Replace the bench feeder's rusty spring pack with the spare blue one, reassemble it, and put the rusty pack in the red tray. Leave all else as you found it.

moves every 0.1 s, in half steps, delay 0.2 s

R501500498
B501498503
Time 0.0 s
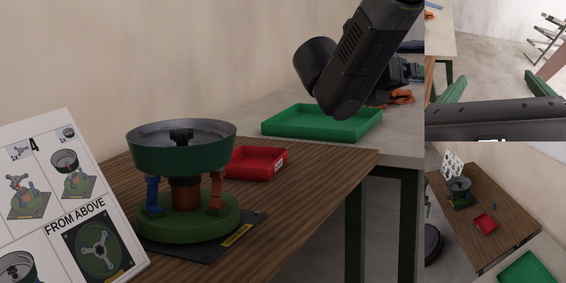C516 R589555515581530551559461429110e567468433

B504491510
B507482520
R503500503 B511473531
B515465540
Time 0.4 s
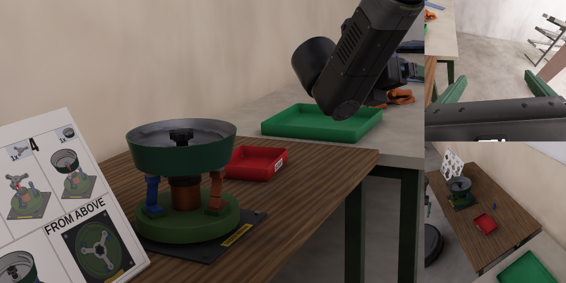C516 R588555517580530553560461430110e567468434

B519457549
B522451556
B525447563
B527443567
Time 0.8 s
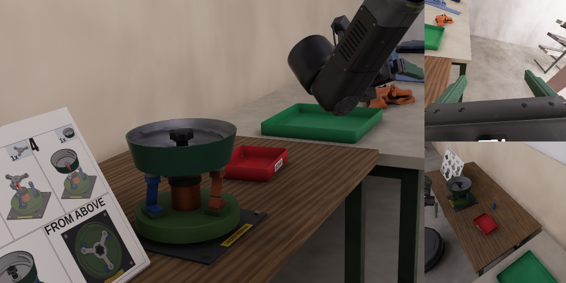C516 R583555529572530562569461439110e572468444

B528439571
B529437573
B530437575
B530438574
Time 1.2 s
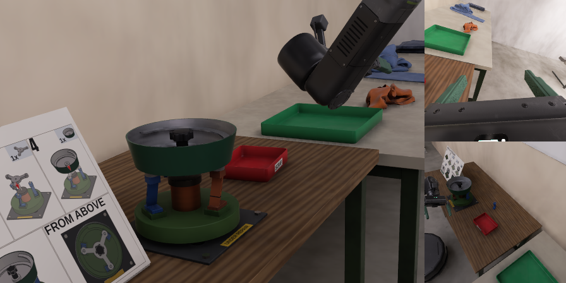C516 R572555548558530576580461454110e578468461

B529440571
B527443567
B524447562
B521452556
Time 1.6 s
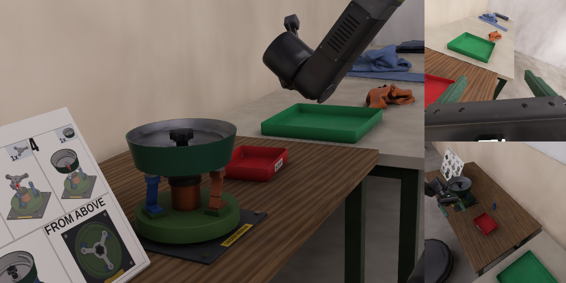C516 R555555565540530586588461472110e581468481

B518459548
B515466539
B512474530
B508482520
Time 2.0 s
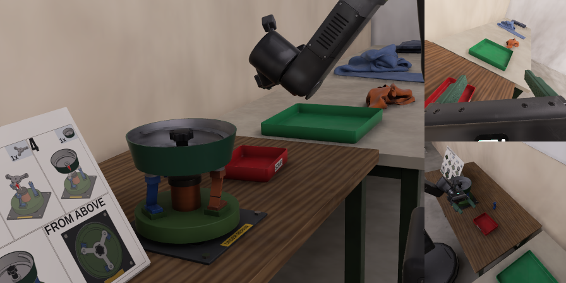C516 R541555575526530592591461487110e580468497

B503492510
hold
hold
hold
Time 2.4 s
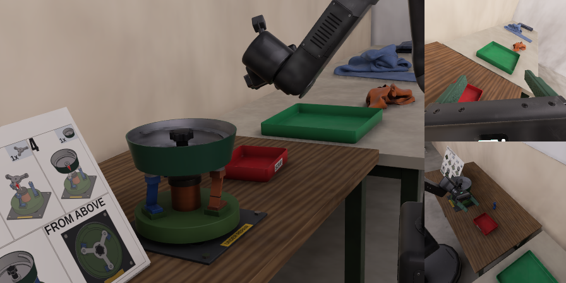C516 R536556577521530593592461491110e578468503

hold
R487478483501512523460
R471456465503524547460
R459452451506534565460
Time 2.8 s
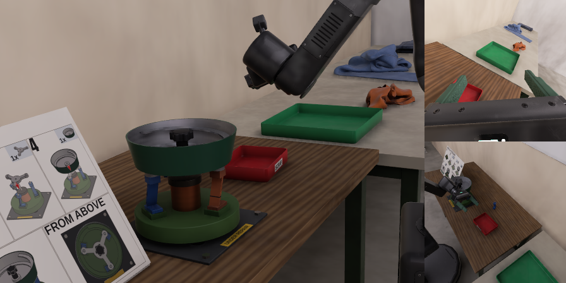C516 R536555576522530593592463490110e578468503

R458462448507540576460
R457472450507546582478
R461478453507548582500
R464482457508550578500
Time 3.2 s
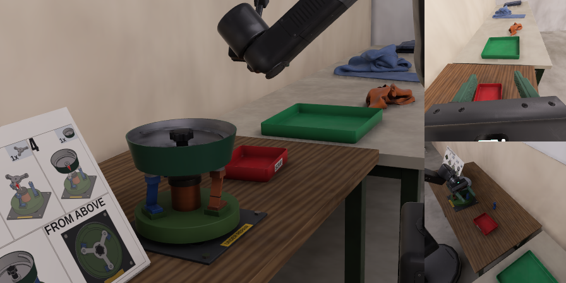C516 R527546566528540587593512465070e581467498

R466486457508552578500
R466488457506556578500
R467488460505558575500
R467490460505560573500
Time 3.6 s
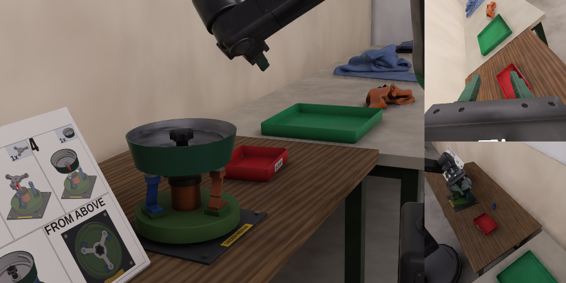C516 R519543557532553578551560438056e579468496

R467490460504562571500
R465490459503564568500
R465490459501566568500
R466490457500570565500
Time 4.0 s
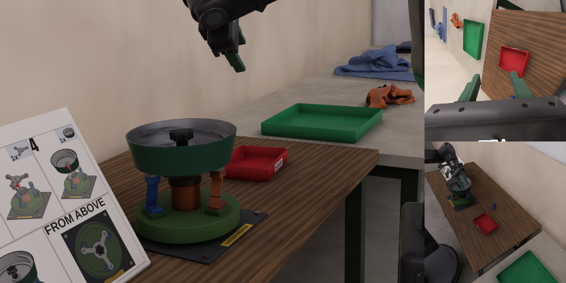C516 R512540548531569565484572433056e578468495

R466490457496572562500
R464490457493574559500
R461490453493576554500
R459490451489578551500
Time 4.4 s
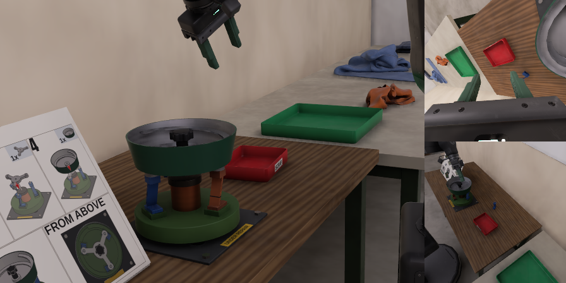C516 R504538538526583549424549457056e576469494

R455494450486580548500
R452498446484582543500
R449508443481584540500
R450528441476586534500
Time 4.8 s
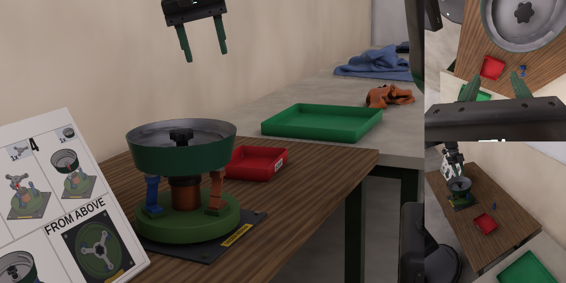C516 R494537528516594529401514509056e575469494

R453548445474582529500
R469562460476566522500
R486562479483546513500
R498540493491524508500
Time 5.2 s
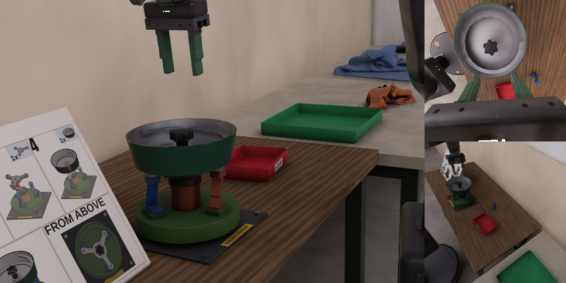C516 R483544516504600506422499563056e571470494

R502514501497508503500
R504500501
hold
hold
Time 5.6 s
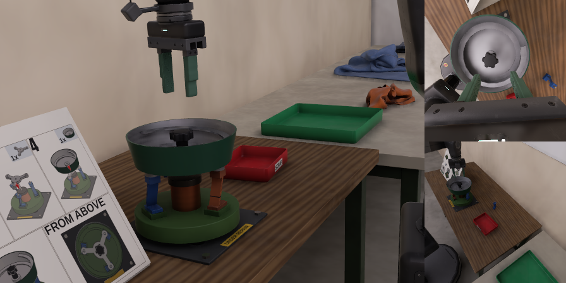C516 R482552514500600500434500575056e570471495

hold
hold
R504496499
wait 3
R502520494500490500500
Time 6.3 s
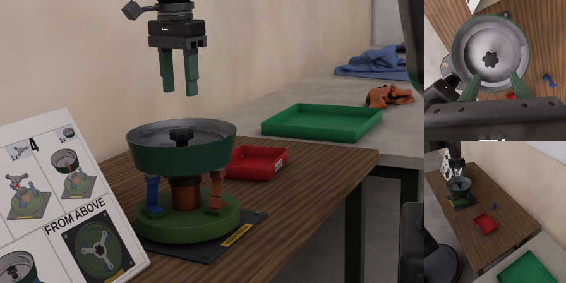C516 R482551514500600500433500574056e571470495

R501542490500478500500
R500552487500472500500
R500552487500472500500
R501552485500474500500
R500548487500478500500
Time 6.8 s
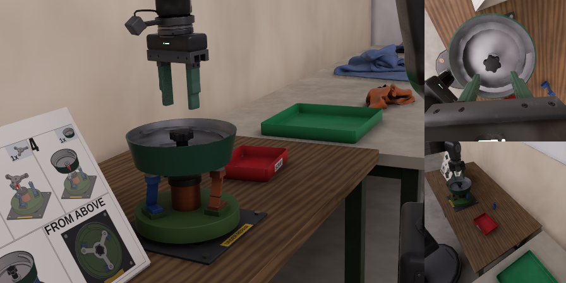C516 R482559512500600500424500565056e569471495

R501542492500486500500
R501534496500492500500
R503530499
R502526501
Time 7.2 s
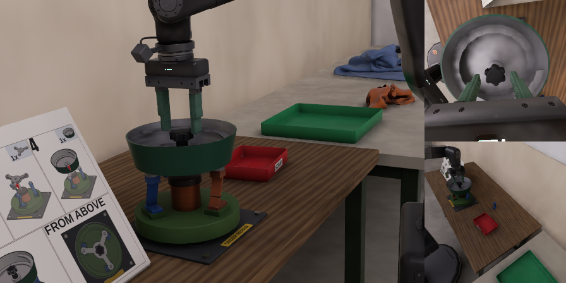C516 R482569510500600500415500552056e565473494

R504518501
hold
hold
R502498501500500500460
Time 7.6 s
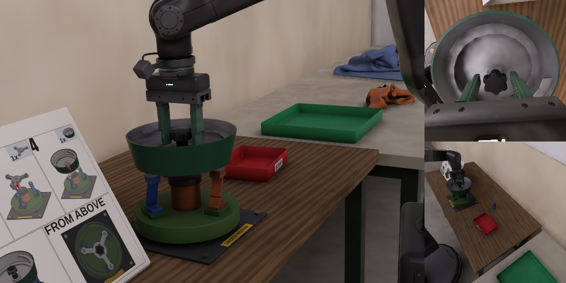C516 R482575510500600500414500551056e563474494

R502498501500500500460
R502498501500500500460
R502498501500500500460
R503498499500500500461
hold
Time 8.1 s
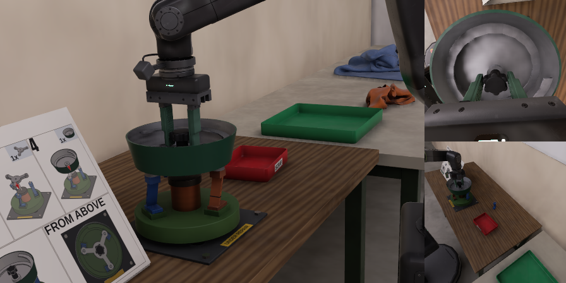C516 R482575510500600500414500551039e562474494

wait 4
R503498499500456500500
R503498499500412500500
R503498499500392500500
R503498499498388499500
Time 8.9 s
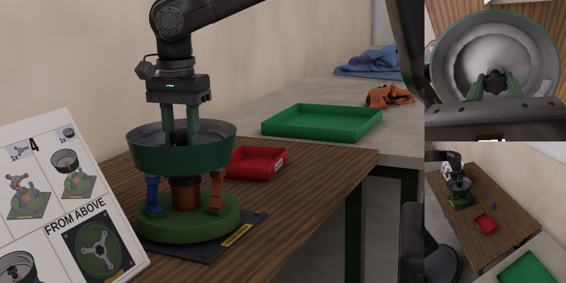C516 R482575510500600500409500541039e562474494

R503498499498386499500
R503498499498388499500
R503498499498388499500
R503498499498388499500
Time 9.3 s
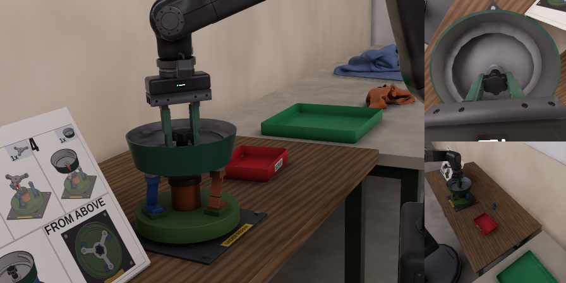C516 R482575510500600500408500461039e563474494

R503498499498386499500
R503498499498386499500
R503498499500388500500
R503498499500388500500
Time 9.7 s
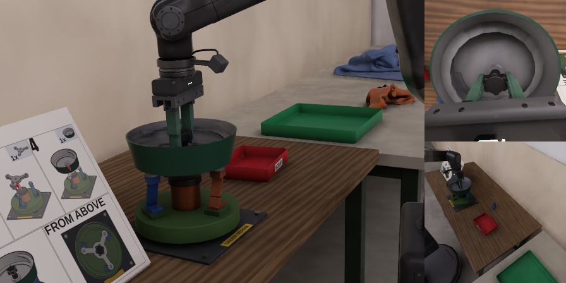C516 R482575510500600500467500406039e563474494

R503498499501388498500
R503498499501388498500
R503498499500386500500
R503498499500386500500
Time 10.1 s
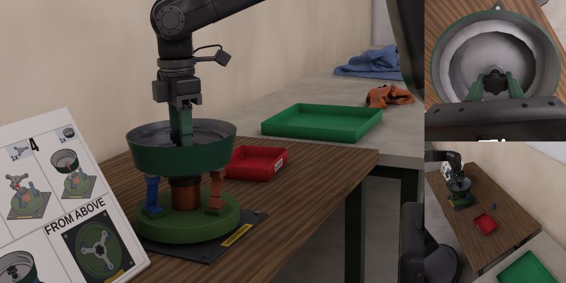C516 R482575510500600500547500412039e563474494

R503498499500388500500
R503498499500388500500
R503498499500386500500
R503498499500386500500
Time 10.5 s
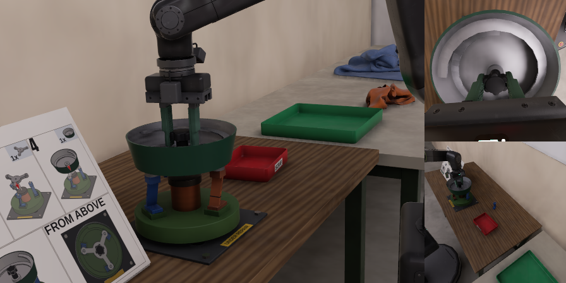C516 R482575510500600500597500476039e563474494

R503498499500388500500
R503498499500388500500
R503498499500390500500
R503498499500402500514
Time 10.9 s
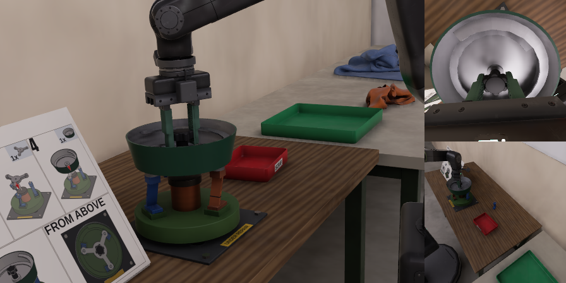C516 R482575510500600500583500556039e563474494

R503498499500436500500
R503498499500472500500
hold
hold
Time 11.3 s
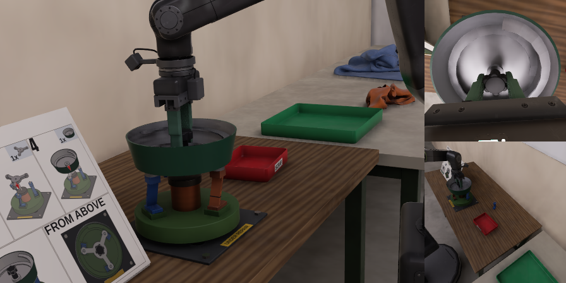C516 R482575510500600500530500595039e562474494

hold
hold
hold
R502500501500538500500
R502500501500578500500
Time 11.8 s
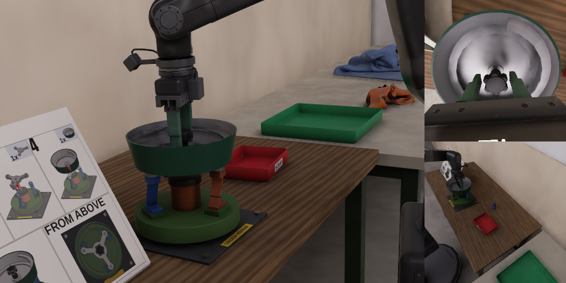C516 R482575510500600500527500596053e562474494

R502498501500600500500
R504498501502608501500
R504498501502612501500
R503498499500612500500
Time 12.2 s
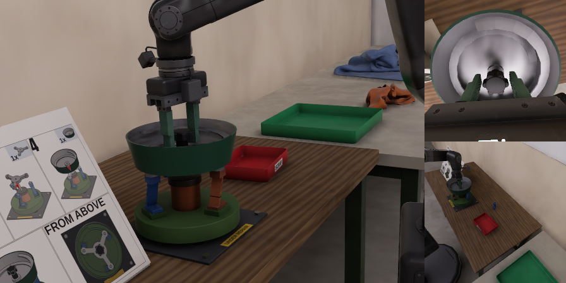C516 R482575510500600500575500566053e562474494

R502498501500612500500
R502498501500612500500
R502498501500612500500
R502498501500614500500
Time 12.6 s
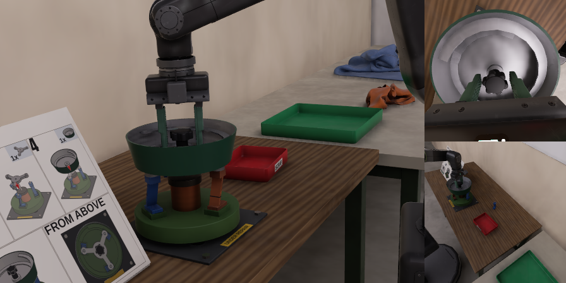C516 R482575510500600500599500489053e563474494

R502500501500614500500
R503500499500612500500
R503498499500612500500
R502498501500612500500
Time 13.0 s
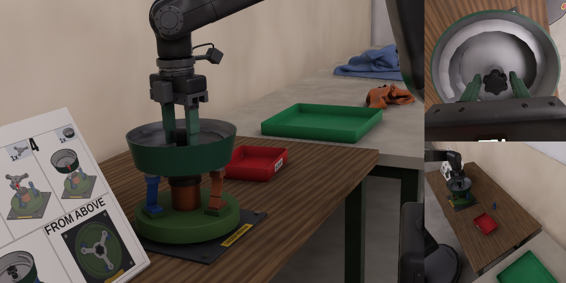C516 R482575510500600500559500419053e562474494

R502498501500612500500
R502498501500612500500
R502498501500614500500
R502498501500614500500
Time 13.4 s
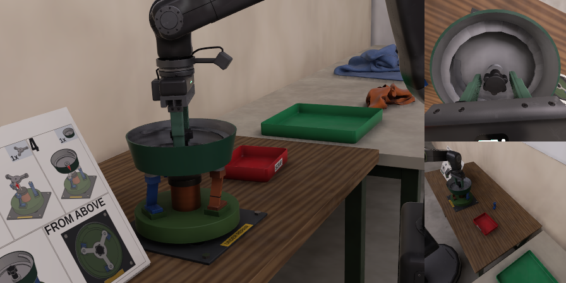C516 R482575510500600500480500402053e562474494

R504500501500612500500
R504500499500612500500
R503498499500612500500
R502498501500612500500
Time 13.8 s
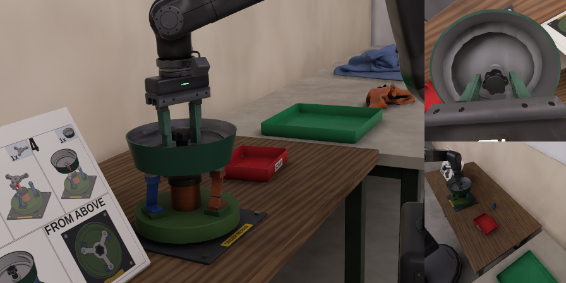C516 R482575510500600500414500449053e562474494

R502498501500612500500
R502498501500610500500
R502498501500598500500
R502500501502580501460
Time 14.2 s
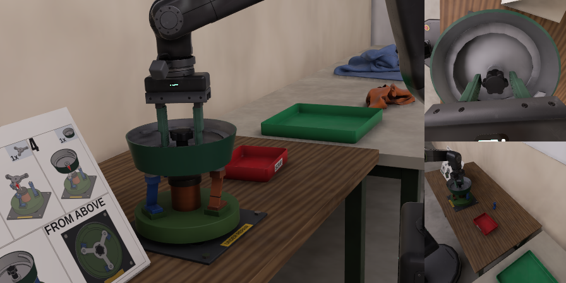C516 R482575510500600500404501529053e562474494

R503500499502550501460
R503498499500522500460
R502498501500506500460
R502498501499500502490
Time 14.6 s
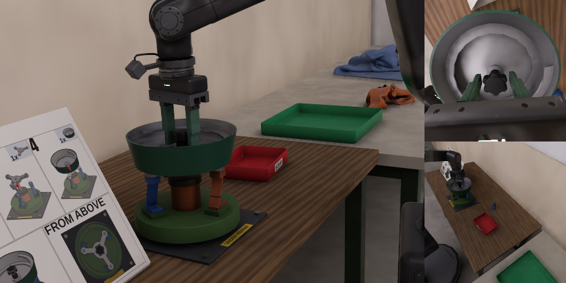C516 R482575510500600500430500571041e562474494

R502498501500500500490
R502498501500500500490
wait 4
R502498501500462500500
R502498501500422500500
R502496501500400500500
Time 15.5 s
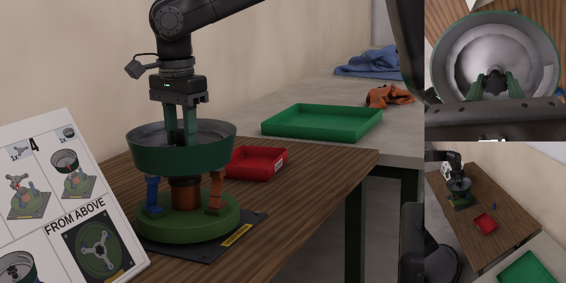C516 R482575510500600500431500572039e562474494

R502496501500392500500
R502498501500388500500
R502498501500386500500
R502498501498386499500
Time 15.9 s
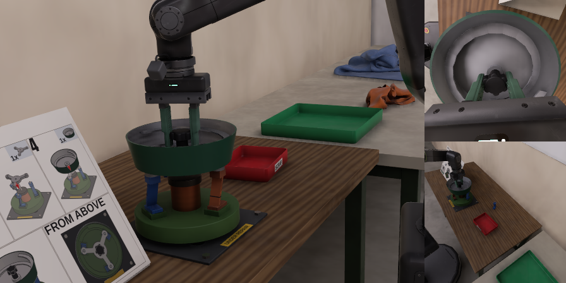C516 R482575510500600500401500513039e563474494

R502498501498388499500
R502498501500388500500
R502498501500388500500
R502498501500388500500
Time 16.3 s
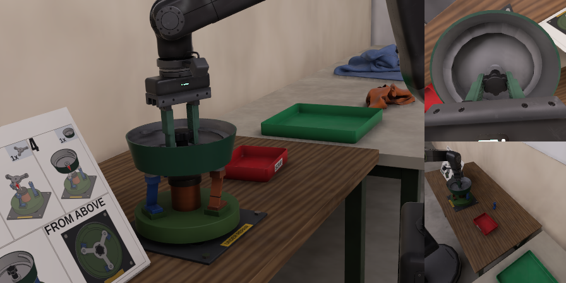C516 R482575510500600500424500435039e563474494

R502496501500386500500
R502496501500386500500
R502496501500388500500
R502498501500388500500
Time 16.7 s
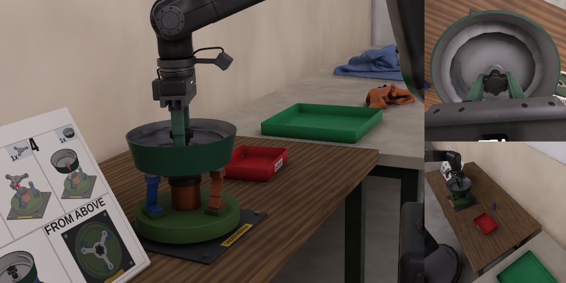C516 R482575510500600500497500400039e563474494

R502498501500386500500
R502498501500386500500
R502498501500388500500
R502498501500388500500
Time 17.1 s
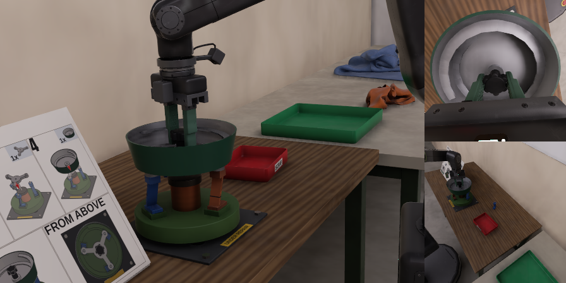C516 R482575510500600500572500430039e563474494

R502498501500386500500
R502498501500386500500
R503498499500388500500
R503498499500388500500
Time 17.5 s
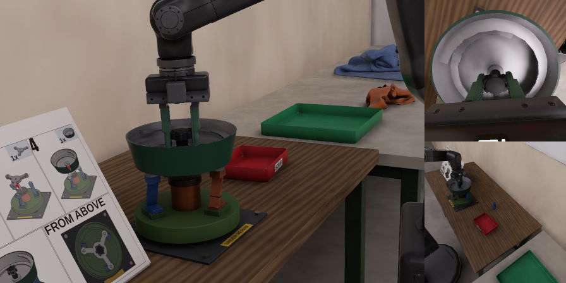C516 R482575510500600500600500506039e563474494

R503498499500390500500
R502498501500402500500
R502498501500420500513
R502498501500450500500
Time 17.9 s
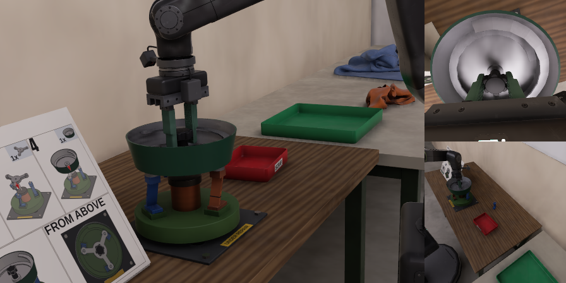C516 R482575510500600500563500578039e563474494

R502498501500478500500
hold
hold
R504498499500500500500
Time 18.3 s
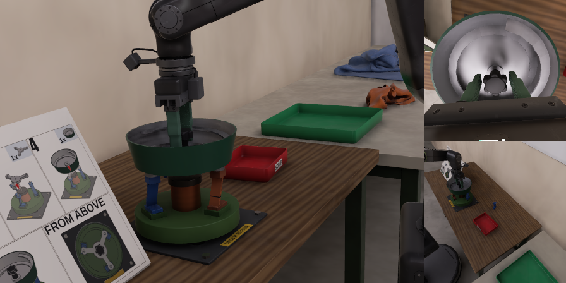C516 R482575510500600500528500596052e562474494

hold
hold
hold
R502498501500540500500
R502498501500582500500
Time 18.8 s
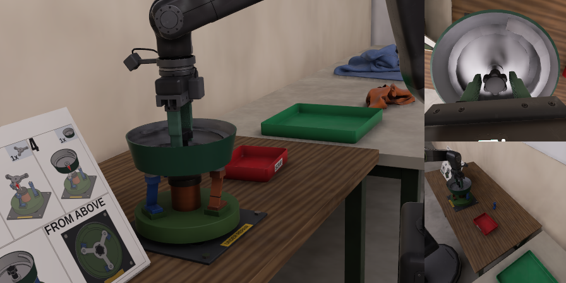C516 R482575510500600500527500596052e563474494

R502498501500604500500
R502498501502608501500
R502498501502612501500
R503500499500612500500
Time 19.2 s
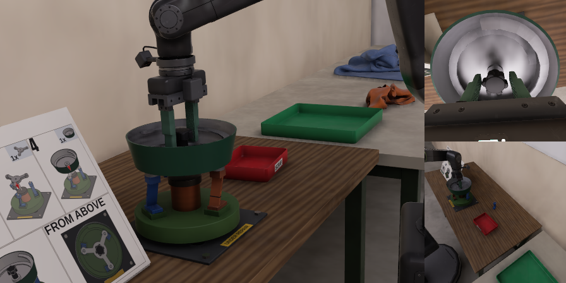C516 R482575510500600500569500572052e563474494

R502500501500612500500
R502498501500612500500
R502498501500614500500
R503498499500614500500
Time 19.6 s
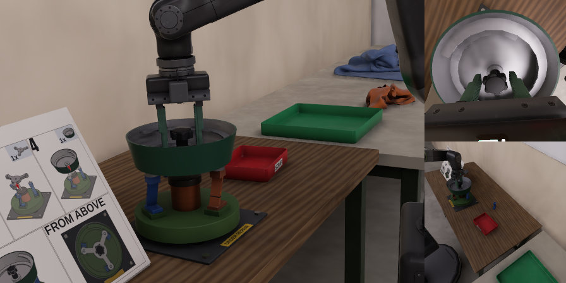C516 R482575510500600500600500498052e562474494

R503498499500612500500
R502498501500612500500
R502500501500612500500
R502500501500612500500
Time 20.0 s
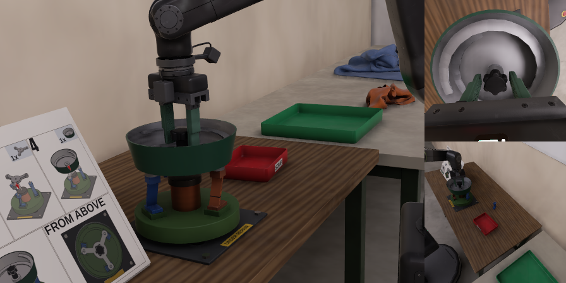C516 R482575510500600500566500425052e563474494

R503498499500612500500
R504498501500614500500
R504498501500614500500
R502498501500612500500
